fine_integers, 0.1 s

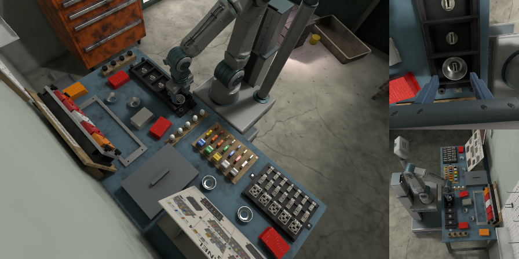R 314 -64 67, -1 -1 -100, -100 1 1, 60. Base. Camera 713 377 873, -36 -30 -88, -71 70 5
31419,-6389,6704,22066,-22236,0,5990,0,0,0

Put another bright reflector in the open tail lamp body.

32812,-1990,9291,21008,-23242,6,5990,-3,-1,-3
